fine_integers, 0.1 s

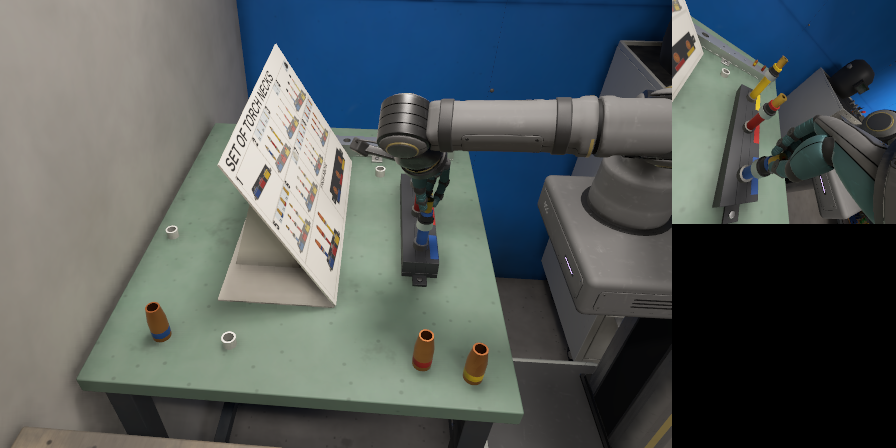R 419 87 131, -1 -1 -100, -59 -81 1, 6, tips 13 30 105, 20 47 105, 5 50 105. Base. Camera 515 742 627, 6 -76 -64, -100 -7 0
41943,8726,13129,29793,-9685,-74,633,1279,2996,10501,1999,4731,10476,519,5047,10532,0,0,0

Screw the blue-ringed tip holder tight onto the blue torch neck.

42005,8749,13087,31034,-4643,39,464,1279,2896,10501,1999,4831,10476,519,5147,10532,12,19,5
